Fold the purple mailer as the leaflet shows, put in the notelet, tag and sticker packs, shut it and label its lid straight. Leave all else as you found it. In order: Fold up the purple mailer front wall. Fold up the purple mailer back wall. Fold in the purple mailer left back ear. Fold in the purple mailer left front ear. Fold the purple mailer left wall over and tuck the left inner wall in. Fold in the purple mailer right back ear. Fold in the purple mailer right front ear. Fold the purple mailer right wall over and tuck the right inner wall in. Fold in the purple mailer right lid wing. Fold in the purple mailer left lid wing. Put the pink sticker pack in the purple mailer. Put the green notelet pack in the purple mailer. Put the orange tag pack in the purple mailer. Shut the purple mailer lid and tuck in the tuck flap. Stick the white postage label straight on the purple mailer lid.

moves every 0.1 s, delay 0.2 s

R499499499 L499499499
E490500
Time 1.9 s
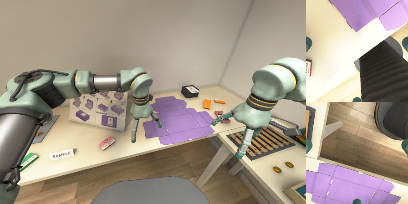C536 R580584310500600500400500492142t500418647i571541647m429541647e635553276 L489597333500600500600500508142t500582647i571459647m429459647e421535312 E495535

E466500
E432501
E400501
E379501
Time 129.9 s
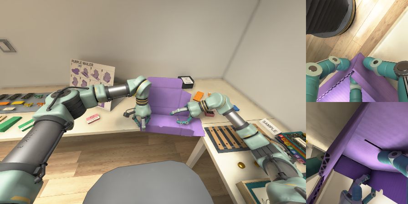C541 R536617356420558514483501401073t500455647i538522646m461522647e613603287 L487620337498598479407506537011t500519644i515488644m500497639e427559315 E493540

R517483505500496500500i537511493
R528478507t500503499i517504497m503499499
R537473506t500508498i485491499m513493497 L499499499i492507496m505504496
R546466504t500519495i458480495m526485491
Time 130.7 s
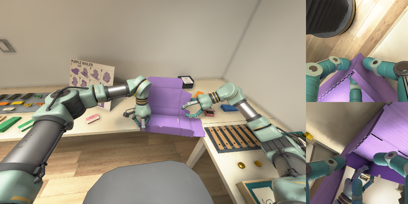C541 R552604357419558510488501401017t500480640i517509639m490506636e621591287 L486620337498598479407505536011t500519644i515489644m500497639e426559314 E493540

R511502475486511496500 Lt499498499
R499512472484512495500i503502500 Lt499495499i495504498m503503498
R495514475485511496500 Lt499495499
R495511482489507497500 Lt499495499i495503498m504503498
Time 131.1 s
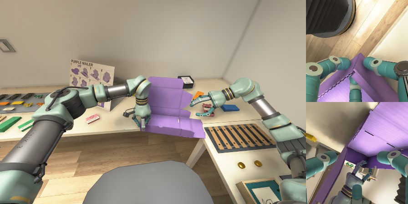C541 R561601352422562510481492402072t500456647i539522647m462522646e626588281 L486619337498598479407506537012t500520644i515489644m499496640e426559314 E493540

Lt499495498i494504498m505504497
Lt499494497i492505497m506505496
Lt499492497i490506496m507506495
Lt499492496i489506495m508506494
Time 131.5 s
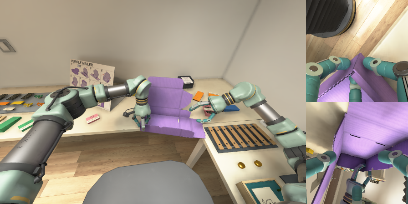C541 R560604347425565509473481406073t500455647i539523647m461522646e627588279 L486619337498598479407506536011t500519645i515489645m500497640e426559315 E493540

Lt499492496i490506495
Lt499492496
Rt500501500i499499500m501500500 Lt499497499i495503498m503503498
R496500496498503500500t500505500i496497500m504498500 Lt499497499
R491503491495506499500 Lt499495498i493504497m505504496
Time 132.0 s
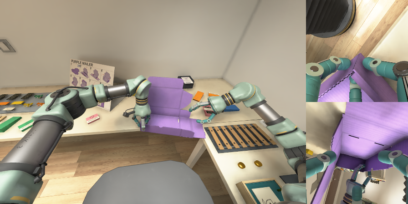C541 R560604347425565509473481406073t500455647i539523647m461522646e627588279 L486619337498598479407506536010t500519644i515489645m501497640e426559314 E493540

R485506486492510499500t500505500i496498500m504497500 Lt499493497i491504496m506505495
R481507483490512499500t500506500i495498500m504497500 Lt499492497i490505495m508506494
R476508484490512499500t500506500i495498500m504497500 Lt499492497
R471509489491511500500t500506500i495497500m504498500 Lt499492497
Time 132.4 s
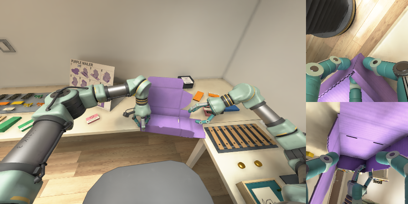C541 R557606345426566510466476409064t500461647i535520647m465520646e628590277 L486619337498598479407506537011t500519644i515489645m501497640e426559314 E493540

R466510494492508500500t500506500i495497500m504498500 Lt499493497
R462510500494506501500t500506500i495497500m504498500 Lt499493497
R460509504495504501500t500506500i495497500m504498500 Lt499493497
R459509505496504501500t500506500i495497500m504498500e472521522
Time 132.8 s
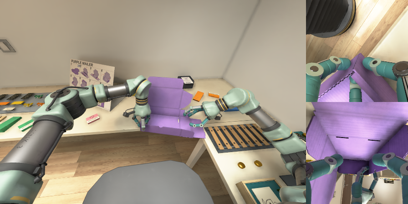C541 R548609342427567512456468416050t500469647i529517647m470517646e624594279 L486619337498598479407506536010t500519645i515489645m501497640e426559315 E493540

R458509506497503501500t500506500i495497500m504498500
R458509506497503501500t500506500i495497500m504498500
R459510506497503501500t500506500i495497500m504498500
R459509507497503501500t500506500i495497500m504498500 Lt499493497i491504496m509506493
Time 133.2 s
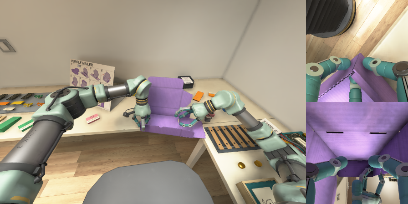C541 R536613344427567512454463419038t500476647i523514647m474515646e616600285 L486620337498598479407506536010t500519645i515489645m501497640e426559314 E493540

R460510507497503501500t500506500i495497500m504498500
R461509508497503501500t500506500i495497500m504498500
R462509509t500506500i495497500m504497500
R464510510499502500500t500506500i495497500m504497500
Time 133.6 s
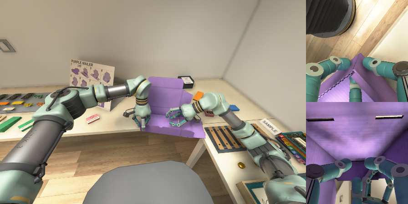C541 R524616346426567511452460422025t500484647i518510647m479513646e608605291 L486620337498598479407506536011t500519645i515489645m501497640e426559314 E493540

R465510511499502500500t500506500i495497500m504497500
R466509510t500506500i495497500m504498500
R467508509t500506500i495497500m504498500
R469506508i495497499m504498500
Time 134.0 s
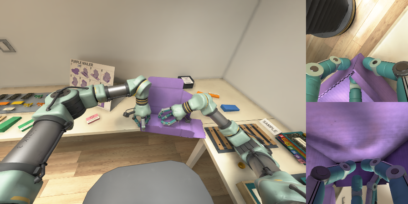C541 R513619350426566512450458424012t500491647i512507647m483509647e599608296 L487620337498598479407506536011t500519645i515489645m501497640e427559314 E493540

R471505506i495497499m504498500
R472504504t500501499i494496499m504497500
R473503503m504497500
R474502503m505497500
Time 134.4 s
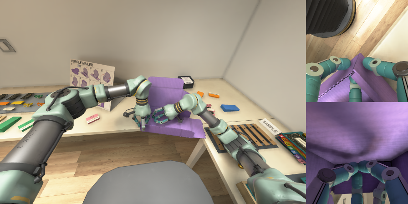C541 R503622353426566512450458425003t500495648i508505647m488507647e592610300 L487620337498598479407506536011t500519645i515489645m501497640e427559314 E493540

R477502502m505498500 Lt499497499i495501498m505504496
R502500501500500500500m505497499 Lt499497499 B500500500
Rt500503499m502499499 Lt499497499 B500500500
R503499500t500506498i492496496m505497497 Li495502498
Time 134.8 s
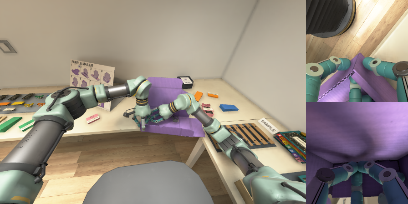C541 R499622355427567513449458425000t500493647i507504648m492505647e588610303 L486620338498598479407505536011t500519645i515488645m501497640e427559316 E493540

Rt500506497 Lt499497498
Ri492495496m505497497 Lt499497498
R499499501m505497497
Ri493496496e501496503 Lt499497499
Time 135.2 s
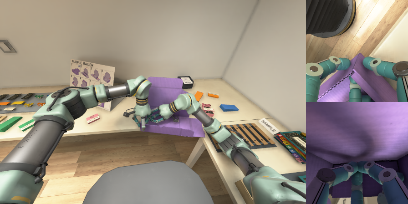C541 R500623355427567513449458425000t500494647i506504648m492504647e590610302 L487620338498598479407506536011t500519645i515488645m501497640e428559316 E493540

Lt499496499
R500499500t500505497e506492503 Lt499496499
Rt500504497 Lt499496499
hold
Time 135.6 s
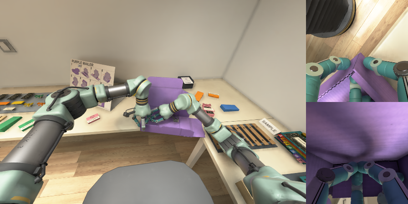C541 R500622355427567513449458425000t500494647i506504648m492504647e590609302 L487620337498598479407506536011t500520645i515489645m501497640e427559315 E493540

Ri494497496
hold
Lt499495498i493502498m506504496
R501499500t500504498e508489504 Lt499493497i491503497m507505494
Re515479508 Lt499492497i490504496m509505493
Re520471510 Lt499492497
R500498498e520467511 Lt499492497
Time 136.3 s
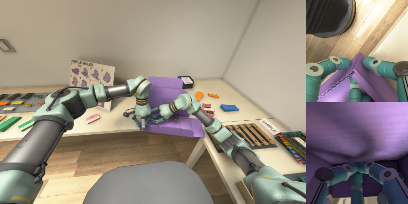C541 R499622354427567512449458424000t500494647i506504647m493504647e592607302 L487620337498598479407506536011t500519645i515489645m501497640e427559315 E493540

Re519466511 Lt499493497
Ri494498497e517464512 Lt499493497
Rt500503498e514464512 Lt499495498i493503497m507505494
Re513463511 Lt499496499i494502498m506504496
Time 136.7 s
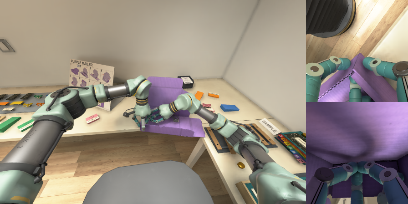C541 R499622354427567513449459424000t500494647i506504647m493504647e598597305 L487620337498598479407505536011t500519645i515489645m501497640e427559314 E493540

Re510463511 Lt499495498i493503497m507504495
Re507463511 Lt499493497i491504496m508505493
Re505463511 Lt499492496i490504495m509506492
Re503462511 Lt499493497
